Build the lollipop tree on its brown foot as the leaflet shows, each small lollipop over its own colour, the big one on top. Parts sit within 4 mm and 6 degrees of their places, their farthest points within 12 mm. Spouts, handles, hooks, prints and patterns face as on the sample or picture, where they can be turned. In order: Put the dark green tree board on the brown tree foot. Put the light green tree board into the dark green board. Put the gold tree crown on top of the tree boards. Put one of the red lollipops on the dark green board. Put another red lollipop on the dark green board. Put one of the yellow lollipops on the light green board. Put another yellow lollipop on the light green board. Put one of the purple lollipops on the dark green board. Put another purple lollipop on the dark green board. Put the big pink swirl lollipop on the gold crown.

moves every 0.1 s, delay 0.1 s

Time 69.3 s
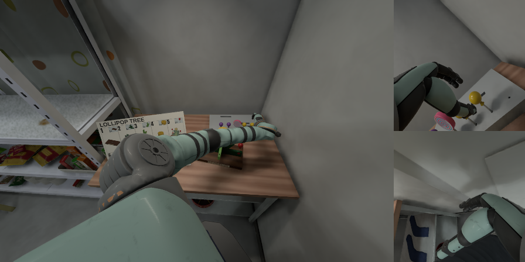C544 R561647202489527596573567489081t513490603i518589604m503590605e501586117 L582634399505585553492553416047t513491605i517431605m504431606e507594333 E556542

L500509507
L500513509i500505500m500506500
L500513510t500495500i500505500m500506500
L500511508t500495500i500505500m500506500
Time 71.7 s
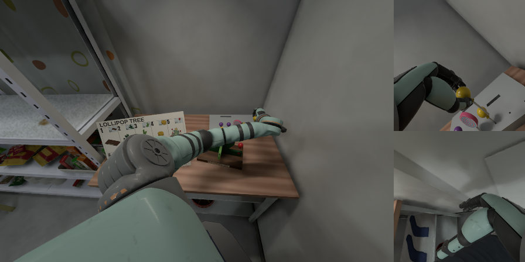C544 R561647202489527596573567489081t513490603i518589604m503590605e502586117 L576616389503584553495554416018t513477604i518446605m503446606e499598335 E556542

L472477461500496501500e488522484
L470479462500496501500
L468481463501497501500
L465483465501497501500
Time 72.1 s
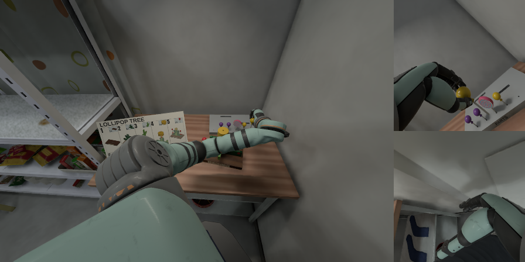C544 R561647202489527596573567489081t513490603i518589604m503590605e501586117 L564606372500584554498554416018t513477604i518446605m504446606e493608328 E556542

L462486467500496501500e489521476
L460489468500496501500e487519476
L459493470500496501500e484520472
L457498473500496501500e480521465
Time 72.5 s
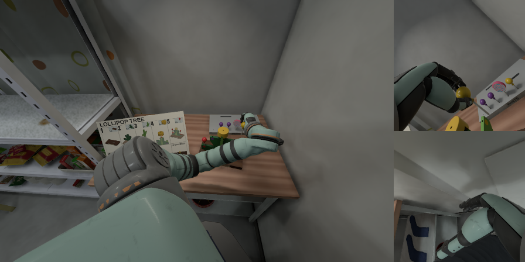C544 R561646202489527596573567489081t513490603i518589604m503590605e501586117 L547600358498584555501555416018t513477604i518446605m504446606e487617318 E556542

L456507477500496501500e471519466
L458517480500497501500e460515474
L468528487500497501500
L479535493
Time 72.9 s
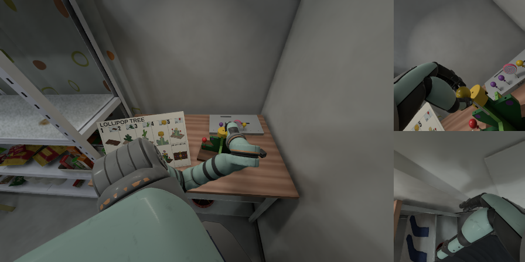C544 R561647202489527596573567489081t513490603i518589604m503590605e502586117 L528603347495584555504555417018t513477604i518446605m504446606e473625306 E556542

L490531497500499501500
L498522499500499501500
L501511500
hold
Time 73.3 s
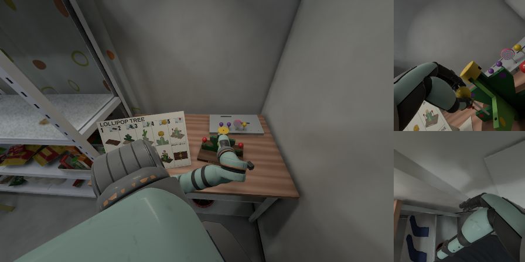C544 R561646202489527596573567489081t513490603i518589604m503590605e502586117 L522615345493583555505556417018t513477604i518446605m504446606e461626302 E556542

hold
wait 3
L500499501
L501499501
L501499501
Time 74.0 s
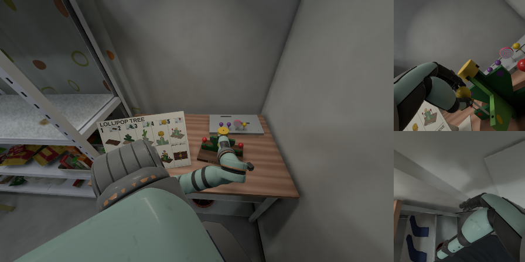C544 R561646202489527596573567489081t513490603i518589604m503590605e502586117 L522616345492583555505555417018t513477604i518446605m504446606e460626301 E556542

hold
hold
L500502501499500500500
L500505501497500499500
L500507501e496499501
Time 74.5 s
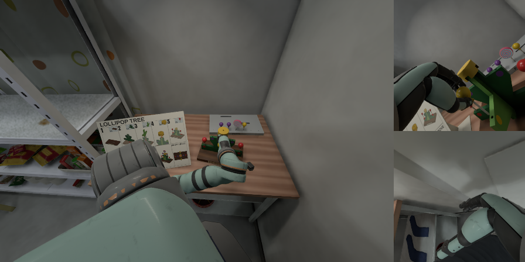C544 R561646202489527596573567489081t513490603i518589604m503590605e502586117 L523617346492584554505555417018t513477604i518446605m504446606e460626301 E556542

L499508501499500499500
L498509501499500498500
L498508501499500497500
L499505501
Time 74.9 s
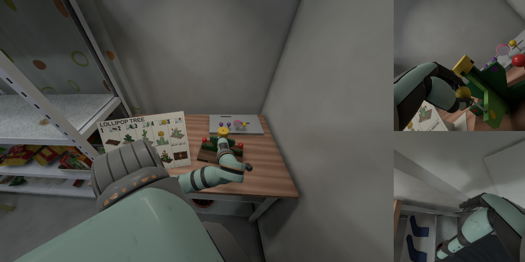C544 R561647202489527596573567489081t513490603i518589604m503590605e502586117 L522621346494585552507552415018t513477604i518446605m504446606e458626301 E556542

hold
hold
Lt501490498i499507498m500505498
L501499500500499500500t500497499i500502499m500502499
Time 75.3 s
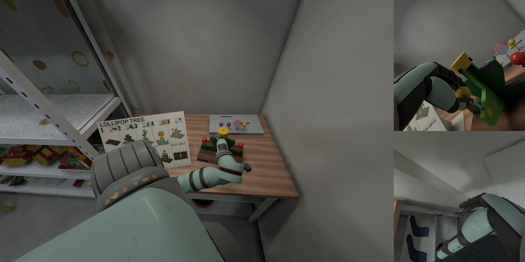C544 R561647202489527596573567489081t513490603i518589604m503590605e502586117 L522623346496585552508552415018t513477604i518446605m504446606e457626301 E556542

Lt500501500i500499500m500499500
Lt500501500i500498500m500498500
Lt500501500i500498500m500498500
Lt500502500i500498500m500498500
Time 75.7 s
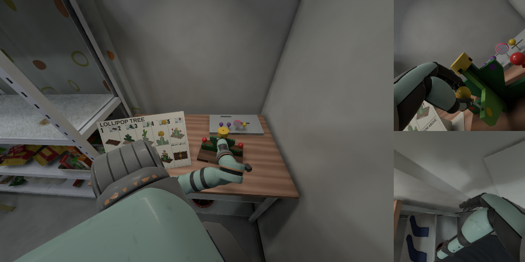C544 R561647202489527596573567489081t513490603i518589604m503590605e502586117 L522622346495585552508552415022t513479605i518444605m503445606e457626301 E556542

Lt500505500i500495500m500493500
L500497500t500510500i500490500m500488500
L500491496t500510500i500489500m500488500
L501483491t500507500
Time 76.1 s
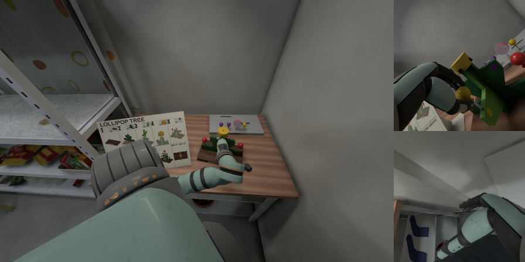C544 R561646202489527596573567489081t513490603i518589604m503590605e502586117 L522622346495585552508552415033t513484605i518439605m503438606e457626301 E556542

L506474491t500503500m500497499
L512469495499500500500e533503500
L523472511497500500500e543498510
L533477528496500500500e548492519
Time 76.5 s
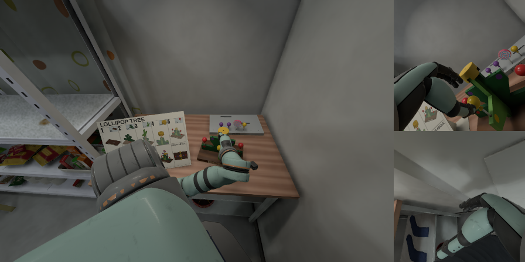C544 R561646202489527596573567489081t513490603i518589604m503590605e502586117 L525612342496586551508551415047t513490605i518431605m503431605e467628299 E556542

L537485538496500500500e544487525
L537492542496501499500e536484528
L536496544496501499500e529481530
L535499545496501499500e524478531
